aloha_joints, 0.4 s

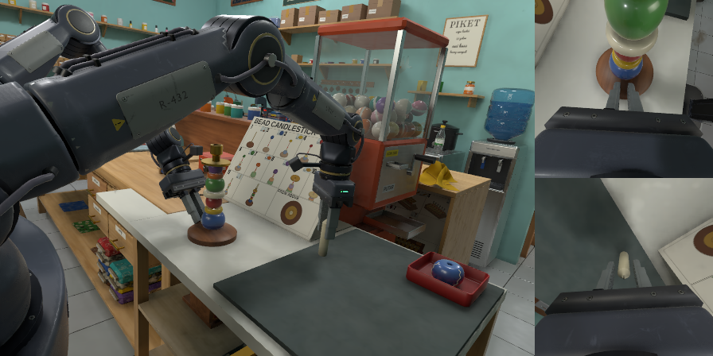R joints -12 69 -16 43 -5 71 37, 663 -142 71, 0 0 -100, 48 87 0, 33. L joints 21 48 13 99 23 32 -111, 506 130 34, 14 -64 -76, -98 -21 0, 13. Torso joints 559. Base. Camera 103 -543 355, 66 71 -26, 75 -66 9
[0.362, 0.834, 0.219, 1.728, 0.398, 0.559, -1.941, 0.12, -0.210, 1.207, -0.284, 0.743, -0.089, 1.244, 0.638, 0.30, 0.559, 0.000, 0.000, 0.000]

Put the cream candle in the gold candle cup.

[0.358, 0.847, 0.212, 1.728, 0.393, 0.546, -1.942, 0.12, -0.206, 1.204, -0.281, 0.745, -0.086, 1.240, 0.634, 0.11, 0.559, 0.000, 0.000, 0.000]
